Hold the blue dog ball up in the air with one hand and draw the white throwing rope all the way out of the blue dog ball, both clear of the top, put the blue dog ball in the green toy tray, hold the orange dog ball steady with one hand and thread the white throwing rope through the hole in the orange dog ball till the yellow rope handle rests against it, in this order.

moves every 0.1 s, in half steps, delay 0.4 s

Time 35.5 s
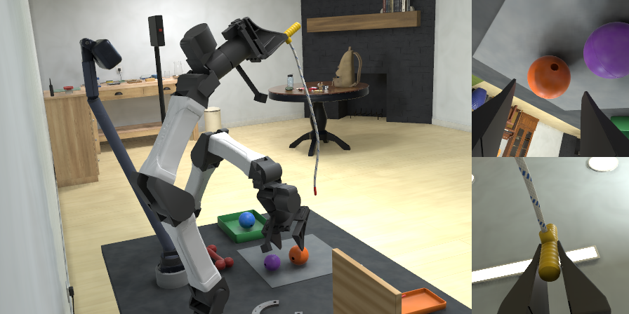C514 R524506555576446535459501591017 L531665604546580539426511566075

L520542509
L513536506500502502500
hold
L503528504
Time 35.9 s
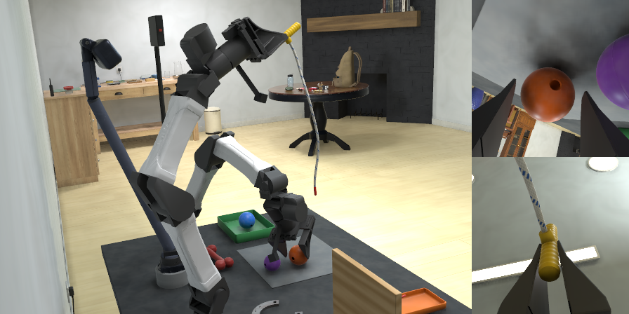C514 R524506555576446535459501591017 L535673607546579540425510565075

hold
L499524506503502506460
L497524507503500506460
L497524507503500506460
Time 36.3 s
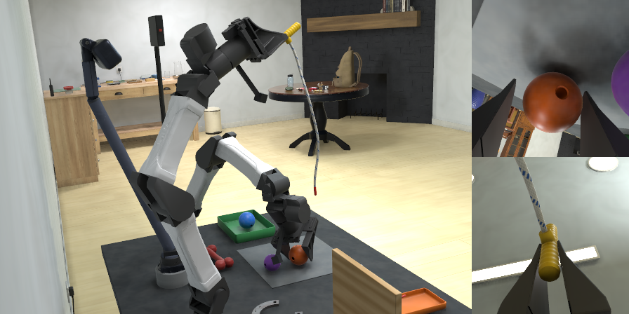C514 R524506555576446535459501591017 L538675608547579539425512565075

hold
hold
L497524505503500506460
L499524504503500506490
L499524504503500506490
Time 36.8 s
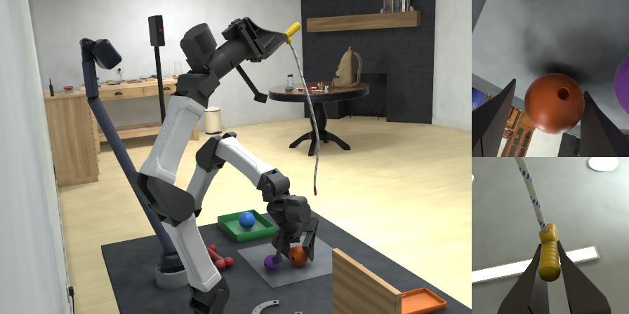C514 R524506555576446535459501591017 L538675608547579539426512566075

L499524504503500506490
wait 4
R487492482504502497500 L494502501501502504500
R477488467504504497500 L489484495499504504500
R475486463 L492472497496506503500
R475488465504504497500 L494464501494508501500
L492448503490514497500
R486494484502502498500 L489432506485520492500
R490490489504502497500 L487414506480528485500
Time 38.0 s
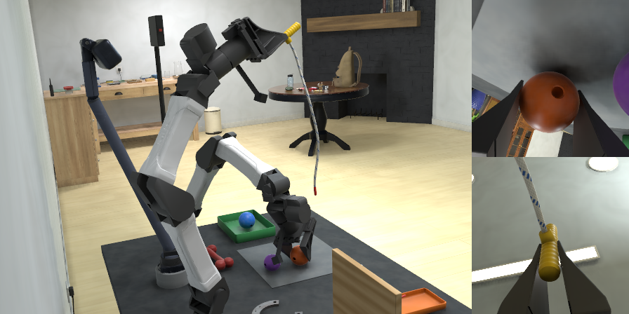C514 R524506555576445535459501591017 L538675608547579539426512566059

R495488495503502495500 L488406502477536477500
R508496513502500498500 L488404498472544472500
R519506532498498502500 L485408494471552466500
R518508542498496502500 L485412494472558460500
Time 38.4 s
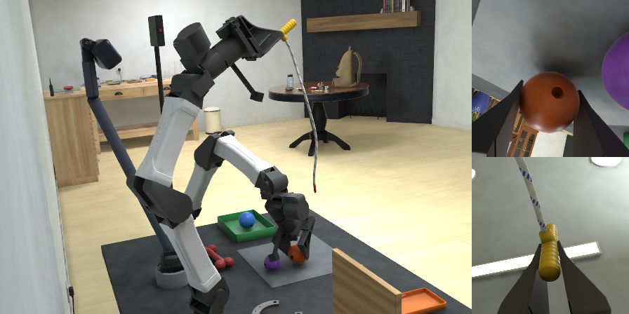C514 R521505551576444533460500592017 L537673608547580537427511568059

R510508545496494503500 L487416492473562453500
R505508550496492501500 L490414489474562447500
R497504549498490500500 L494412485477562441500
R489500550500488498500 L496406484481560436500
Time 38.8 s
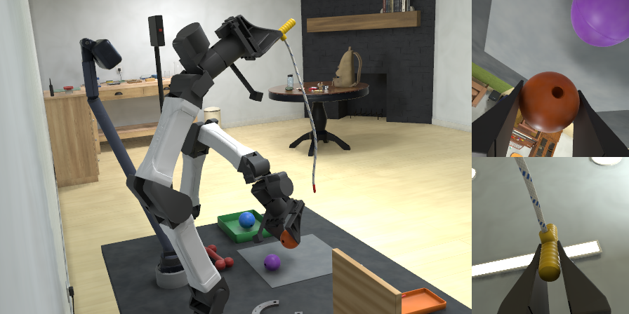C514 R521505553576444534459500591017 L531662611559578521441524577059

R486498557502486498500 L496402484484558432500
R482496557502486498500 L494400485488554427500
R480494555504486497500 L492400487491550423500
R479486550506486497500 L486402486493546420500
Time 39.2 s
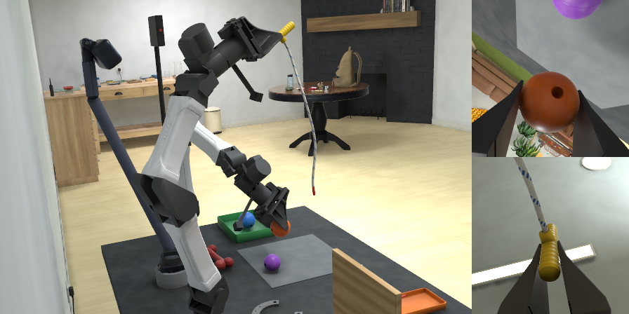C514 R521506559574446539454501589017 L525654614574568497468539586059

R476482544508486497500 L482402486494542416500
R472480546508482497500 L482398484496538414500
R467476551509478495500 L486396486497534411500
R467476549509478495500 L494398485499528411500
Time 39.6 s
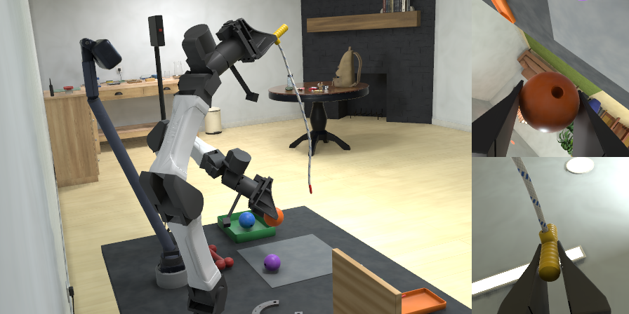C514 R518507569570446547445501584017 L522646615585546475501547588059

R467478549509478495500 L502404486501522411500
R467480551508478497500 L506404485502518413500
R467482553508476497500 L508406487500514415500
R467484553508476497500 L506404487499510421500
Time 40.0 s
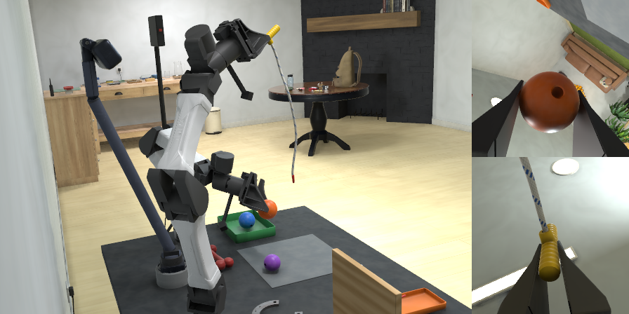C514 R515507578566446553437501578017 L518640615590519460530541586059

R469486553508476497500 L505402491495508426500
R469486549508476497500 L503406495493506434500
R470484545508478497500 L502414498492504445500
R473480536510480497500 L498430502492502457500
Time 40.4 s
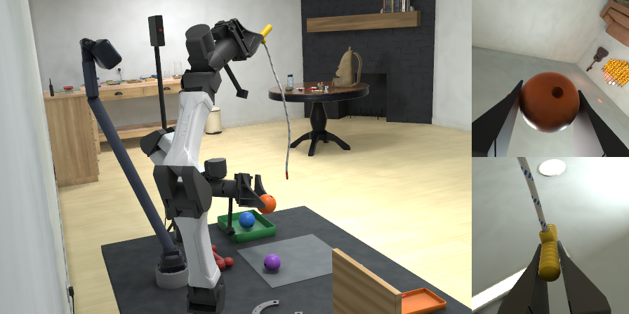C514 R511506585560446559431501572017 L519635614587494452548524584059

R476478528510482499500
R480476519 L492456503
R482478513510488499500
hold
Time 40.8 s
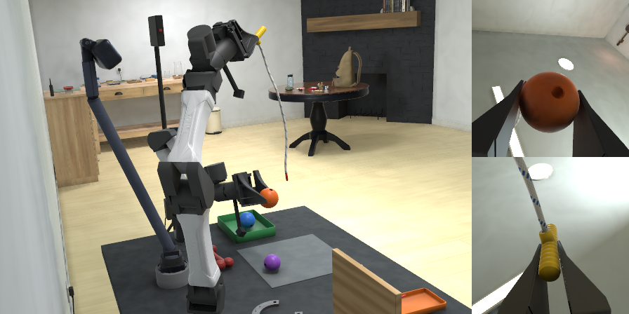C514 R508507593555446564425501566017 L521628612582474449555510583059

hold
hold
hold
L496486503499502492500
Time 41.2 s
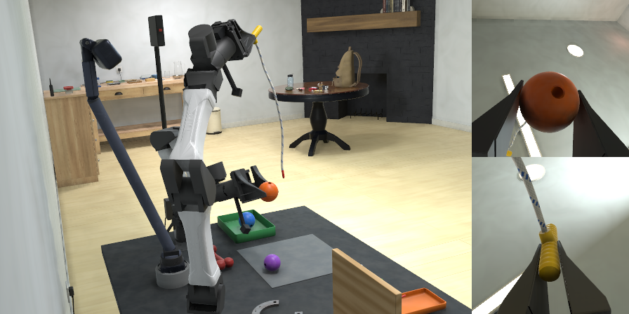C514 R507506597551445566421500562017 L521624612579465449556506583059

hold
hold
hold
hold
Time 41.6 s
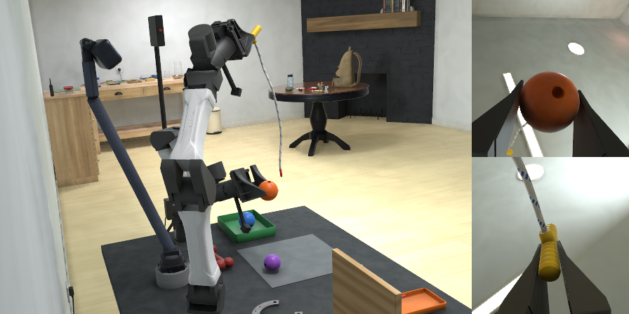C514 R506506597551445566421500561017 L521623612579465449556506583059

hold
hold
hold
hold
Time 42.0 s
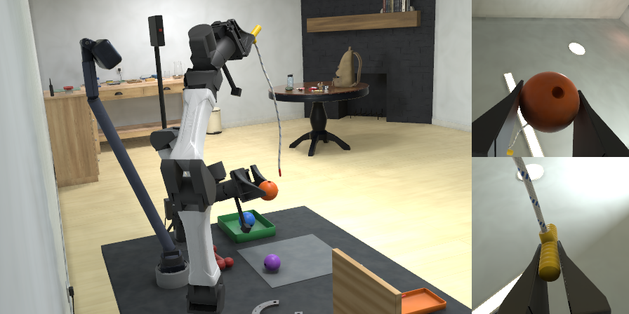C514 R506506597551445566421500561017 L521623612578465449556505583059

hold
hold
hold
hold
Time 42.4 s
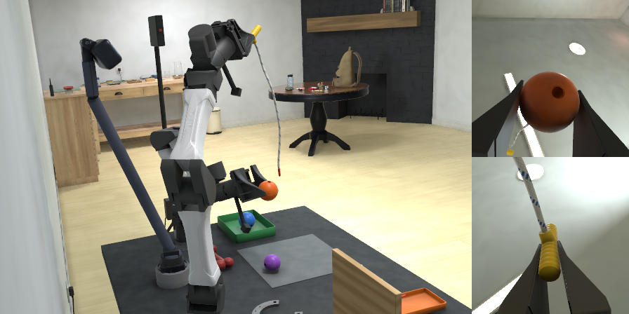C514 R506506597551445566421500561017 L521623612578465449556505582059

hold
hold
hold
hold
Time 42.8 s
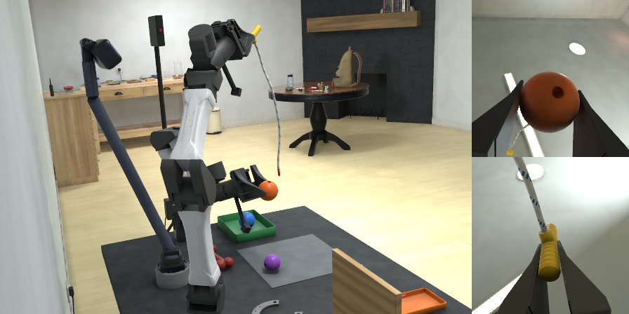C514 R506506597551445566421500561017 L521623612578465449556505582059

R490486499
R490486489506498497500 L496486503
R489486479506502497500
R487486480
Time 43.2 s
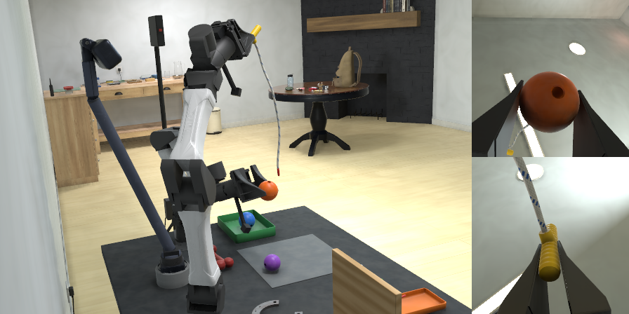C514 R506506597551445566421500561017 L521623612578465449556505582059

R486490484
R486492488
R485494494
R484496500
